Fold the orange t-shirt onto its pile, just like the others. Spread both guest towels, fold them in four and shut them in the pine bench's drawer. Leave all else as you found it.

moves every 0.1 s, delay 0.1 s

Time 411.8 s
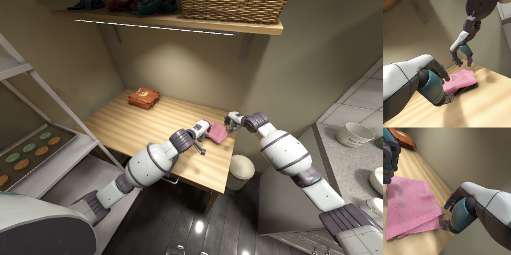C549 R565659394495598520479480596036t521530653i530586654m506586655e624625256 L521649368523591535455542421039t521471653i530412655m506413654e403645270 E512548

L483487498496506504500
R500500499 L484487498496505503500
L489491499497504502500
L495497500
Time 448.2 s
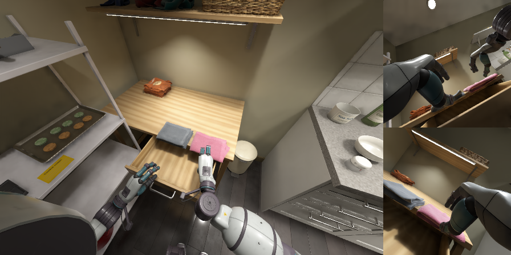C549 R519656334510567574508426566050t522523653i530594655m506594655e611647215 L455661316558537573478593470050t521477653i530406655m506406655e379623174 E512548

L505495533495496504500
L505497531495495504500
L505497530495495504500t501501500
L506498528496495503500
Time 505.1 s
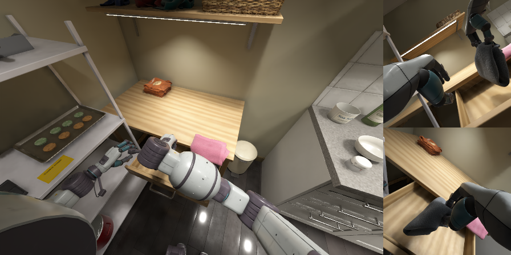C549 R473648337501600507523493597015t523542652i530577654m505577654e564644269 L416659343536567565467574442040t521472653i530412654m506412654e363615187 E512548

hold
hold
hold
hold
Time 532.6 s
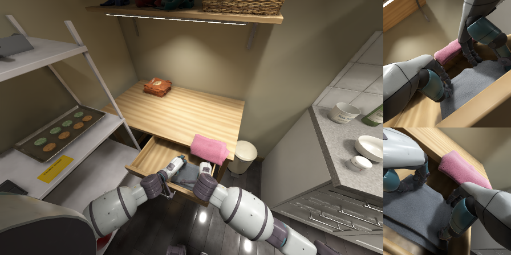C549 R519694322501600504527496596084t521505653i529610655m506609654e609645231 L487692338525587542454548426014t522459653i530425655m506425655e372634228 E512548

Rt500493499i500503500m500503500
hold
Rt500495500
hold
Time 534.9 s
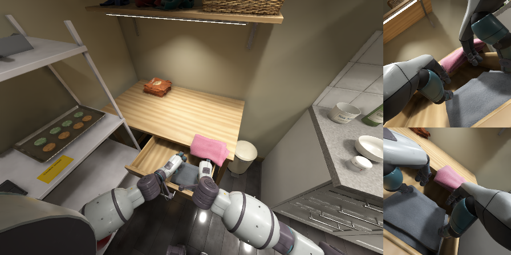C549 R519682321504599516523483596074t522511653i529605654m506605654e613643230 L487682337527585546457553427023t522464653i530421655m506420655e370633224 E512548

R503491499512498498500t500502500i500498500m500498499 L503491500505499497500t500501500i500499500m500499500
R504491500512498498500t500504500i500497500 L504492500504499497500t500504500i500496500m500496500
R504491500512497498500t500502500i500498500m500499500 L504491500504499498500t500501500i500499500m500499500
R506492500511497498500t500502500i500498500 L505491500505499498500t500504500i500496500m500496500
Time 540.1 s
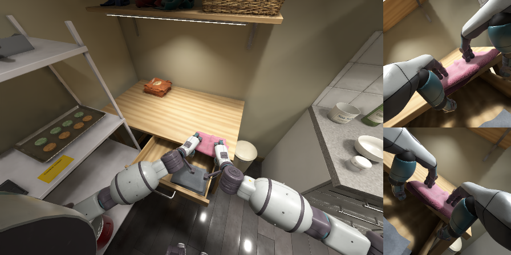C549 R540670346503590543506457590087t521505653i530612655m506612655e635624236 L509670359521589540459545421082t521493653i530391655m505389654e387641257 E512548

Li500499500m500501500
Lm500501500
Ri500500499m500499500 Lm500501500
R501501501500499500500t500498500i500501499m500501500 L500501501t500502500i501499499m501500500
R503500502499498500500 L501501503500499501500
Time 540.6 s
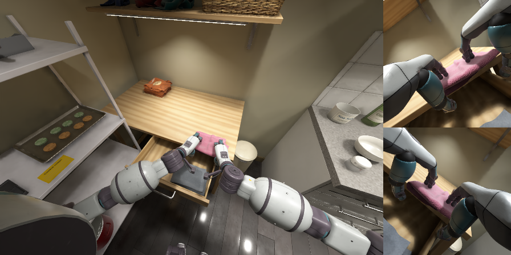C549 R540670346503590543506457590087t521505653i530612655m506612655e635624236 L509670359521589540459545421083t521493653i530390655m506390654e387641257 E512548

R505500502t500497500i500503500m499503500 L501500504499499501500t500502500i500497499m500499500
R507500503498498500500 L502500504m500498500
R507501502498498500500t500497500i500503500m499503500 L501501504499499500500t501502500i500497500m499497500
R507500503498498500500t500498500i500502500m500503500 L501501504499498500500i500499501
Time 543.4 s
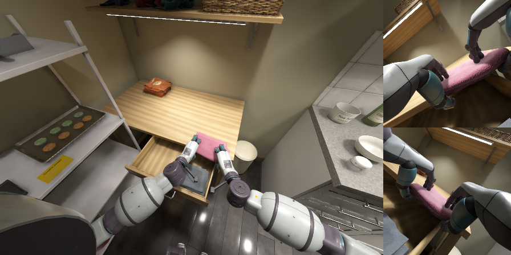C549 R541670342497579561495439579041t522531652i530590654m506594653e640623224 L509671358523578558471563428066t521485653i530399655m506398655e397650236 E512548

R492501504t499498501i500497500 L492500504m500501500
R491501504t499497501m500497501 L491501504
R491501503 L492501503
R492502503t500498500m500498500e495503507 L492500503i500501500
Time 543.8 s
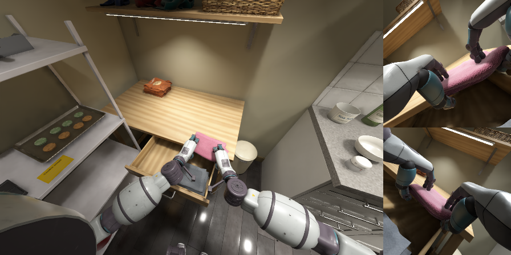C549 R538670344497579561495439579038t522530652i530588654m506590654e638625226 L505671359523578558471563428066t521485653i530398655m506399655e395649236 E512548

R492502504t500498500m500498500e495502508 L492500504
R491501504 L491500504
R490502504t500498501i500499501 L491501504
R491502504 L492500504
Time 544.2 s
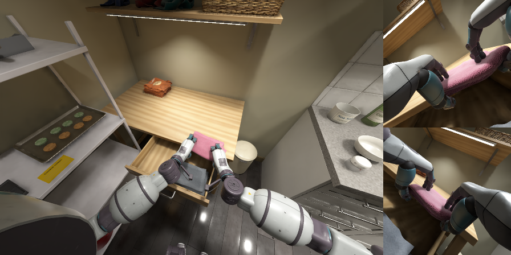C549 R535670345497579561495439579040t522528653i530587654m506589654e635626228 L502672360523578558471563428066t521485653i530399655m506399655e392648237 E512548

R492502504 L492500504
R492502504 L493500504
R494503504502500500500t500498500i500503500m500502500 L495501503502500499500
R497503505505500500500t500499500i500501500m500501500 L498501502505500498500
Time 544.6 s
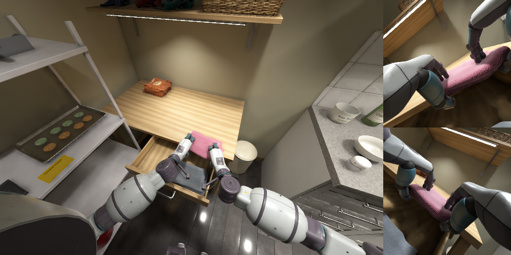C549 R532670347497579562495438579041t521526653i530587655m506589654e633628230 L499671362523578558471563428066t521485653i530399655m506399655e390647237 E512548

R500504505507500501500t500496500i500505500m500504500 L500503500506500498500t500499500i500501500
R500503505508500501500t500499500i500502500m500501500 L501502500506500498500m500501500e515509481
R500504505508500501500t500496500i500506500m500504500 L501502502505500498500t500497500i500502500
R500503506507500500500t500499500i500503500m500502501 L501503501505500497500t500499500m500501500
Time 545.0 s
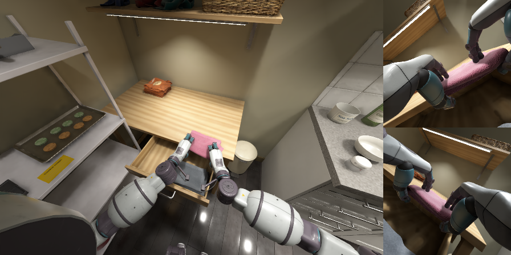C549 R532671348496573568496432573047t521524653i530591655m506592654e631631228 L499672362525573564473568432065t521485653i530399655m506399655e394649230 E512548

R500502506506500500500t500496500i500506500m500505501e497502501 L500502502506500497500t500498500
R500501505504500500500t500499500i500503500m500502501e498501502 L501503501506500498500t500494500i500504500m500503500
R501501505504500500500t500496500i500506500m501505500 L501501502506500498500t500498500i500503500
R501501505503500500500t500499500i500501500m501503500 L502501502506500497500t500496500i500504500
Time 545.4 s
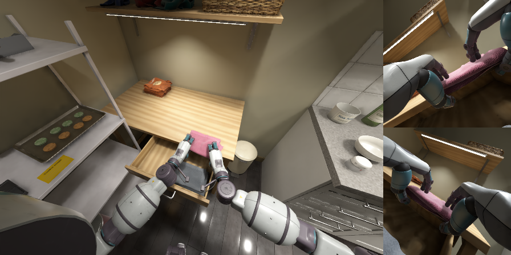C549 R532671350496567574496426567055t521521653i530597655m506596655e629632227 L499672363527567569475574438060t522482654i530401655m506400655e403653222 E512548

R501501504503500500500t500496500i500502500m500505499 L501501502506499497500t500489498i500508499m500505499
R501500504503500500500t500498500i500499500m500500499 L501500502505499498500t501481497i500512499m500507499
R501499502500500500500t500497500i500501500 L502497502501500500500t501481496i500513498m500508498e501501502
R500497500497500500500t500501500i500499500m500499500 L501496501496500502500t501489498i500508499m500506499e453490532
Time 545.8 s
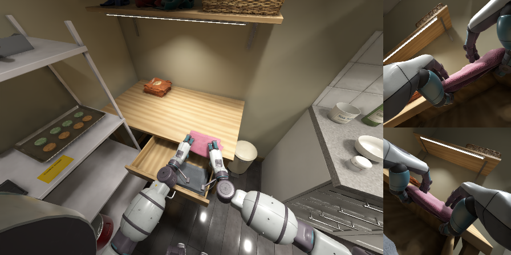C549 R532671352496564577496423564061t521518653i530599655m506600654e628633228 L500672364529560574478580444042t521472652i530411654m506407654e420657211 E512548

R498496499495500500500i500497500m500497500 L499495502493500503500t501495500i500503500e435482548
R498497498495500500500t501505500m500499500 L498497502492500503500t500499501i500499501m500500501e443480548
R500497497496500500500t501500500i500499500 L499498500493500503500m500500501
R502498496t500503500i500497500m500498500 L499499498t499497500i500501500m500501501
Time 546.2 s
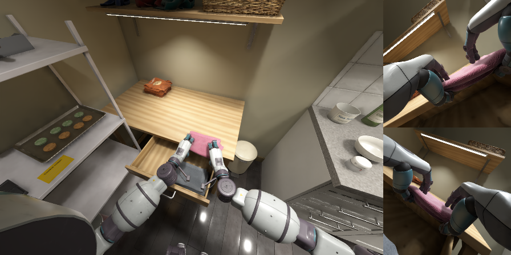C549 R532670351496568573496426568057t521519653i530597655m506597654e630632228 L500671364527566570476575438036t522469652i530414654m506412653e401652224 E512548

R501498497t500504500i500495500m500496500 L500498498498500501500i500502500m500503501
R500498498i500495500m500495500 L499498498498500501500t500496499i500504499m500503500
R499498498t500504500i500495500m500496500 L499498498t500495499i500505499m500503499
R500498498499500500500t500504500i500495500m500496500 L499498498t500495499i500505499m500503499
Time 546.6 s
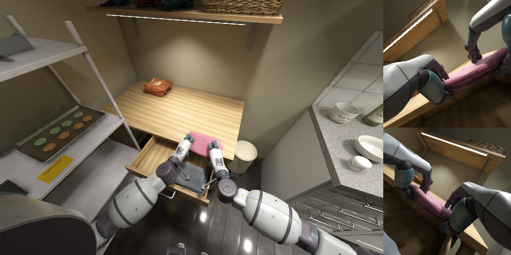C549 R532669350496569572496428569049t522523653i530592655m506593654e630632228 L499670363525570566474571435031t522466652i530415654m506414654e395649230 E512548

R500499498t500504500m500496500 Lt500495500
Rt500501499m499500500 Lt500496500i500504500m500502500
Rt500510498i500493499m500497500 L500500500499500500500t500499500i500502500
Rt501516497i500489498m500495499 L499500500t500501500m500502500
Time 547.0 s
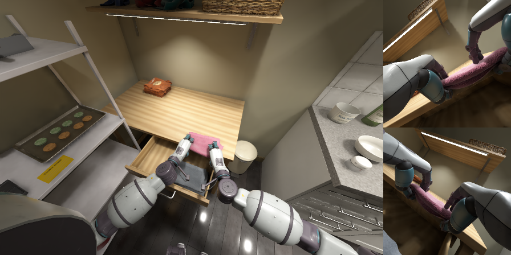C549 R532669349496570572496428570041t522527653i530587655m506590654e630631228 L499669362526570566474571434023t522461652i530418654m506416653e394649231 E512548

Lt500502500i500501500
Rt500508499m500496500 Lt500503501m500501501
Rt499500500i500499500 Li500500501m500500501
Ri500498500m500498500
Rt500499501 Lm500501500
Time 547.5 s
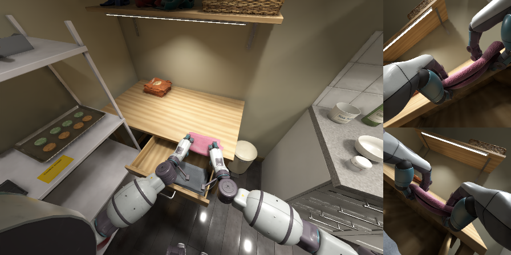C549 R532668349496570572496428569020t522541651i530579653m506585654e630631228 L499669362526571566474570434025t522464652i530419654m506417654e393648231 E512548

Rm500498500 Lt500499500i500501500
Rt500501500i500498500
Rt499500500 Lm500501500
Rt500499500i500499500
hold
Rt500498500i500500501
Rt500498501i500501501
hold
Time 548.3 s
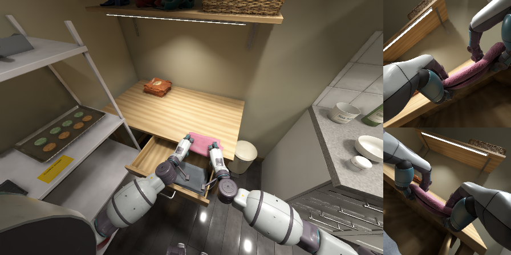C549 R532668349496570572496428569023t522537652i530578654m506583654e630631228 L499669362526571566474570434025t522464653i530419655m506418655e393648231 E512548

hold
hold
R500500499502500500500 L500499500503500499500
R500499497504500500500 L500499498505500498500i500501500m500502500
R501499496506500500500i500501500 L500499496507500497500t500498500i500503500m500501500
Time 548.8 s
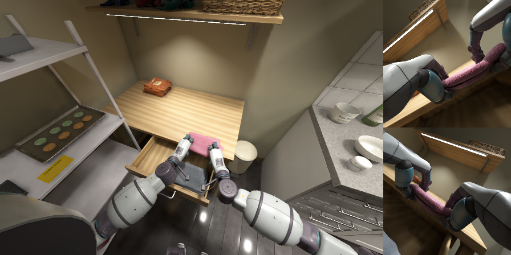C549 R532668349496569572496428569025t522535653i530578655m506583654e630631227 L499669362526570567474571435025t522464653i530419655m506418655e394649230 E512548

R501499496506500500500t500502500i500499500 L499497497507500497500t500493499i500506499m500503499
R501500497506500501500t500503500m500496501 L499498497507500497500t501486496i500510497m500505498
R500499498506500501500t500504500i500497500 L499498498507500498500t502479493i500514495m500508497
R500499497505500500500t500505500i500496500m500496500 L500498498507500498500t502478492i499515494m500508497
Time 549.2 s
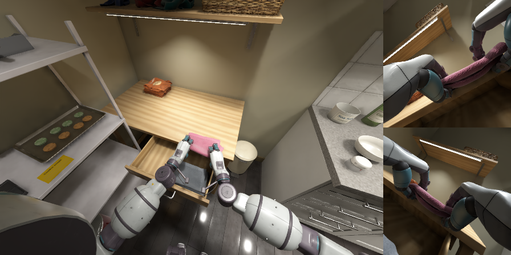C549 R532668348495562578496422562022t522537653i530578655m506581655e630632224 L499667361529561573478579443012t522456651i530425653m506422653e405653218 E512548

R501499497505500500500t500501500i500498500m500499500 L499498498506500498500i499514495
R501499497t500508498i500493498m500497499 L499501496504500498500
R501500499502500500500t501514496i500489497m500494498 L499502497m500505499
Rt501514496 Li500514496
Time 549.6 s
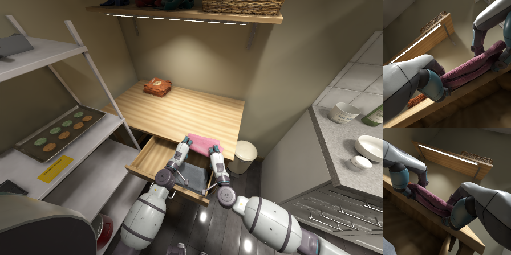C549 R532667347495558581496418558015t522541653i530575655m506578655e629633223 L499667360531555577479583449007t522453650i529426653m506425653e428657202 E512548

Lt501485495i500513496
Rt501518494i499487495m500494498 Lt502482494i500515495m501506498
Rt502522492i499484494m500493497 Lt502480493i500516494m501507497
R500499499t502524491i499483493m500492497 L500499500
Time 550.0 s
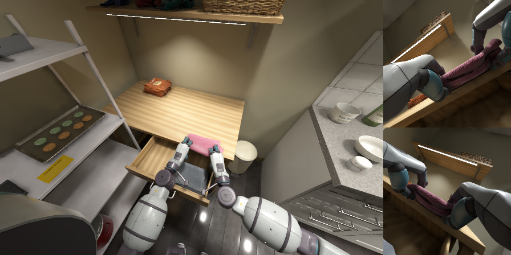C549 R532667347495557582496418557010t522544652i530573654m506575654e629633222 L499667360531555578480583449007t522453651i529426654m506425653e434658200 E512548

Ri500483493 Li500517494
R500499500t502524491
Ri500482493
Rm501492497 L500499500t502480492m500508497
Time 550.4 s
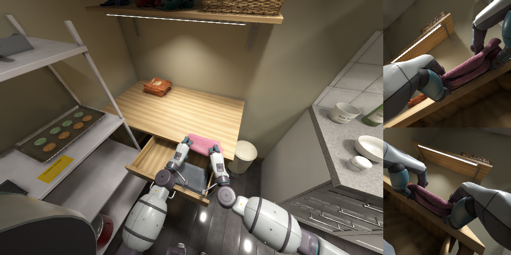C549 R532667347495557582496418557008t522545652i530573654m506574654e629633222 L498667360531555578480583449007t523453651i530426654m506425653e432658200 E512548

hold
hold
hold
hold
R498499500 L497499501
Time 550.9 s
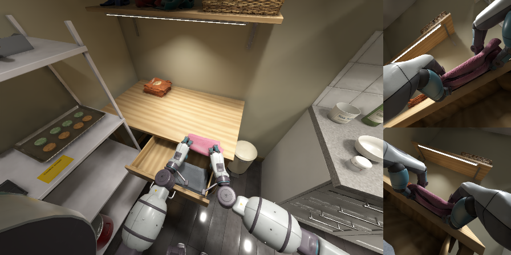C549 R532667347495557582496418557008t523545652i530573654m506574654e629633223 L498667360531555578480583449006t523453651i530426654m506426653e432658200 E512548

R495498501e498501505 L494498502499500501500
R491497502e496502506 L491497503i499517494
R489497502t502524491e494503506 L488498503499500501500
R489498502 L488498503499500500500t501479492
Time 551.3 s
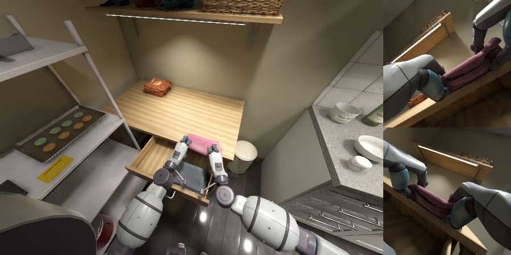C549 R530666348495557582496418557008t523545652i530573654m506574654e628634224 L496666361530556577479583448006t523453651i530426654m506426653e422657204 E512548

R489499502 L487498503
R486499503 L485498504499499500500i500517494
R482499504500499500500 L481499505
R477499506 L476499507
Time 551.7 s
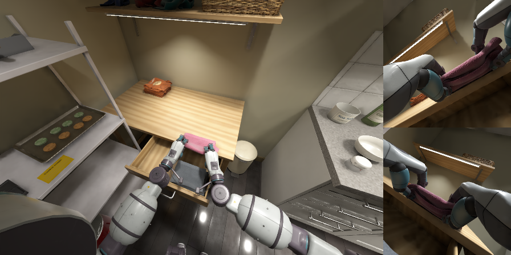C549 R524665349495557582496418557008t523545652i530573654m506574654e624636226 L490665363529557576479582447006t523453651i530427654m506426653e413655207 E512548

R474499507499499500500e483509514 L472500507500499500500
R471500508499499500500e480510516 L469500508
R468500509500498500500e478511517 L467499509
R465500510500498500500e474512516 L465499511499499500500i499517493
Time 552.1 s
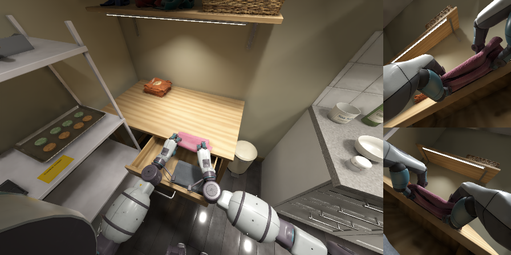C549 R513665352494558581496418558008t523545652i530573654m506574654e617640231 L479665365529557577480582446006t523453651i531427654m506426653e409653207 E512548

R464499510e473512516 L463499511
R464499510499499500500e472510516 L462499511500499501500
R464500509499498500500e472510516 L463501510500499501500
R466499509e473508516 L465499510500498500500
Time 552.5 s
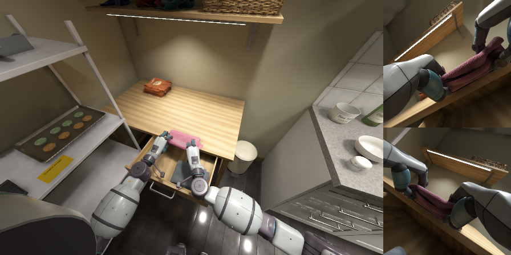C549 R499665356492558581495419558008t523545652i530573654m506574654e606645237 L465665369528558577480581446006t523453651i531427654m506426653e402651208 E512548

R468500508500498500500e474507515 L467500509
R470500508e477506513 L470500508
R474499507 L473500507500499501500t502478492
R478500505499498500500 L478500505
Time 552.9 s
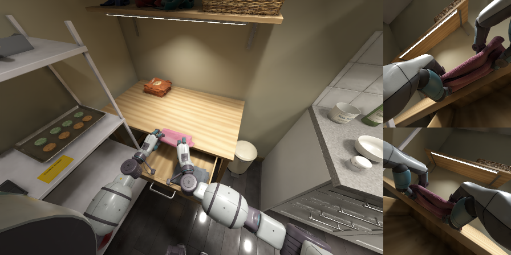C549 R486665359491558581494419558008t523545652i530573654m506574654e595648243 L452665373527558577481581445006t523453651i531427654m506426653e400650208 E512548

R483499503 L482499503500498500500
R488501501499498500500 L487501501499498500500m501508497
R490501498499498500500 L490501499498499501500
R491502495498498499500 L490501496498499501500
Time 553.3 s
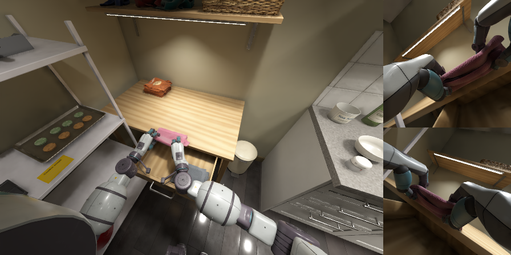C549 R479665360489559580492419559008t523545652i530573654m506574654e589650246 L445665374525559577482581444006t523453652i531427654m506426654e398649208 E512548

R490502492 L489502493498499501500m500508497
R490504489498499500500e498501499 L490504489498499500500
R490505487498498500500 L490504488498499501500
R491505486498498500500 L490506486498499501500
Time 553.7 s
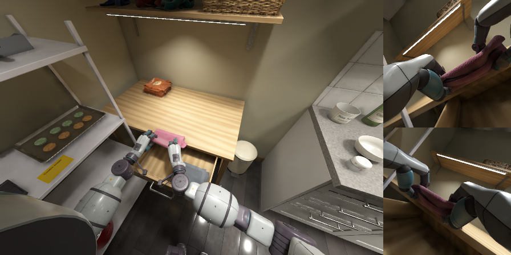C549 R475666357488561578491421560008t523545652i530573654m506574654e588650245 L441666370524561575482579441006t523453652i531427654m506426654e391645207 E512548

R492506484498498500500 L490506485498499501500
R493506483498498499500 L492507483
R494506484498498499500 L493505484499499500500i499518494
R496504489 L496504490499499500500
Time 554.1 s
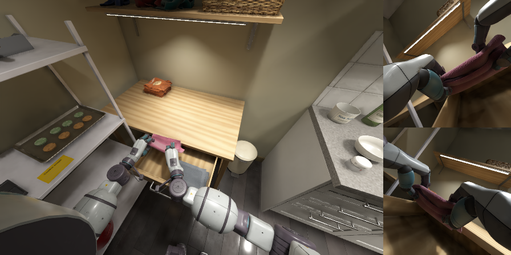C549 R471669351486563576489423562008t523545652i530573654m506574654e587651243 L437669364522563574481577439006t523453652i531427654m506427654e390643200 E512548

R499502495499500500500 Lt502477491
R500500500 Lm500508497
Li498518493
Lt502476491
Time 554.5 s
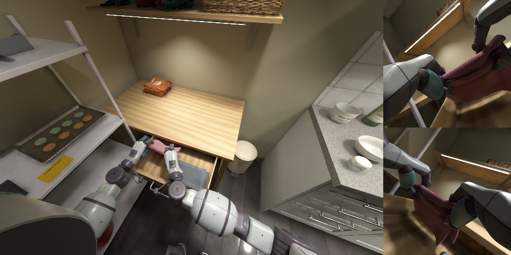C549 R471670349486564575489423563008t523545652i530573654m506574654e586652241 L436670362522564574482577439006t523454652i531428654m506427654e391643197 E512548

hold
hold
Lm501508497
L499500500
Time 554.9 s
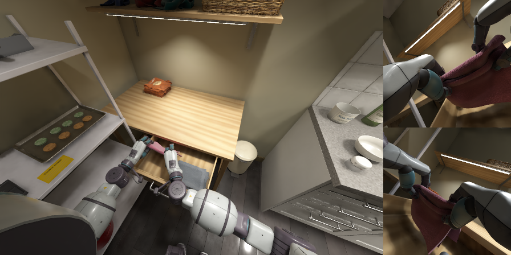C549 R470669349486564575489423563008t523545652i530573654m506574654e586652241 L436669362522564574482577439006t522454652i529428654m506427654e391643198 E512548

hold
Lt502475490
hold
hold
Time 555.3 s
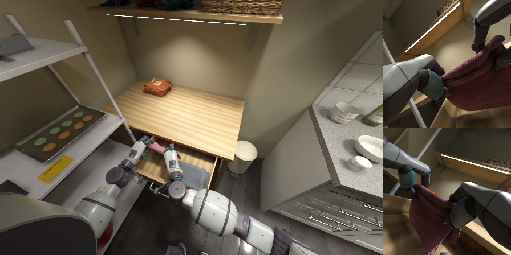C549 R470670349486564575489423563008t523545652i530573654m506574654e586652241 L436669362522564574482577439006t522454652i529428654m506427654e391642197 E512548

hold
hold
hold
hold
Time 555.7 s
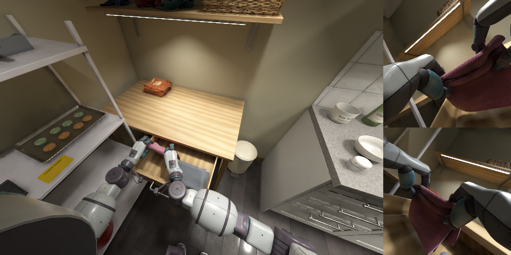C549 R470670349486564575489423563008t523545652i530573654m506574654e586652241 L436670362522564574482577439006t522454652i529428654m506427654e391642197 E512548

hold
hold
hold
hold
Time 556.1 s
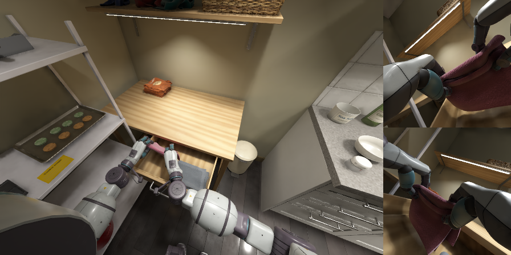C549 R470670349486564575489423563008t523545652i530573654m506574654e586652241 L436669362522564574482577439006t522454652i529428654m506427654e391642197 E512548

hold
hold
hold
hold
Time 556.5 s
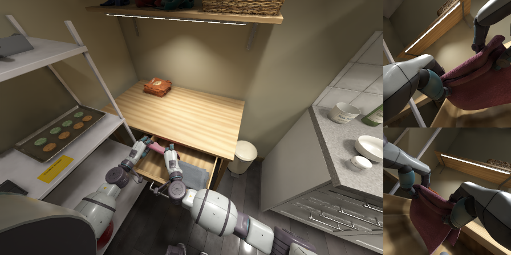C549 R470670349486564575489423563008t523545652i530573654m506574654e586652241 L436669362522564574482577439006t522454652i529428654m506427654e391642197 E512548

hold
hold
hold
hold
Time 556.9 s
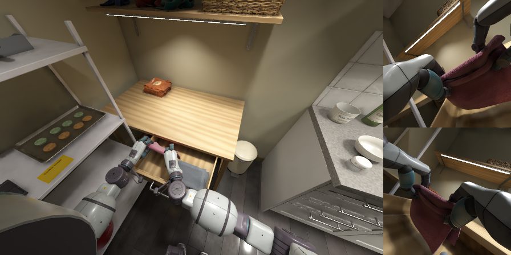C549 R470670349486564575489423563008t523545652i530573654m506574654e586652241 L436669362522564574482577439006t522454652i529428654m506427654e391642197 E512548

hold
hold
hold
hold
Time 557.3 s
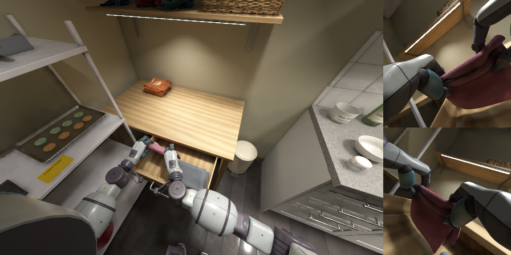C549 R470670349486564575489423563008t523545652i530573654m506574654e586652241 L436669362522564574482577439006t522454652i529428654m506427654e391642197 E512548

hold
hold
hold
hold
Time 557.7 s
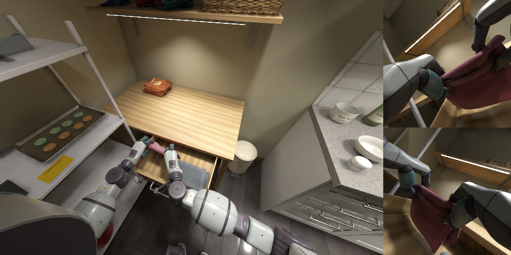C549 R470669349486564575489423563008t523545652i530573654m506574654e586652241 L436669362522564574482577439006t522454652i529428654m506427654e391642197 E512548

hold
hold
hold
hold
